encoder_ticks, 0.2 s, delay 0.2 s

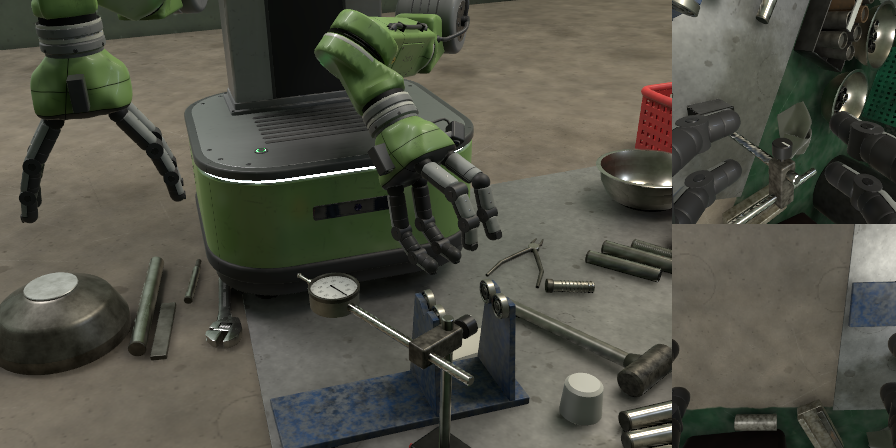R joints 20 -22 78 54 123 144 13, 445 -334 347, 0 0 -100, 0 100 0, 126, tips 18 -74 147, 18 74 147, -18 74 147, -18 -74 147. L joints -38 -2 19 84 115 95 34, 538 28 266, 63 26 -73, 66 31 68, 55, tips 19 36 147, 18 -35 146, -18 -36 147, -18 37 146. Torso joints 153. Camera 1178 -258 648, -87 20 -45, 25 97 -5
2277,1800,2934,2667,3444,3688,2192,126,18,-74,147,18,74,147,-18,74,147,-18,-74,147,1620,2024,2264,3004,3355,3124,2430,55,19,36,147,18,-35,146,-18,-36,147,-18,37,146,153

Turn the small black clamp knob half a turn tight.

done
